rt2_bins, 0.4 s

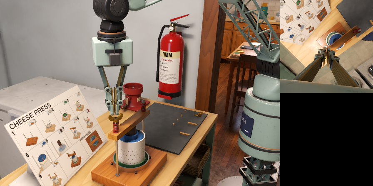R 898 413 1175, 0 -1 -100, -100 -9 0, 3. Base. Camera 938 1283 1582, -14 -92 -38, -99 15 1

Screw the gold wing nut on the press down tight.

0 123 129 128 128 128 128 255 128 128 128
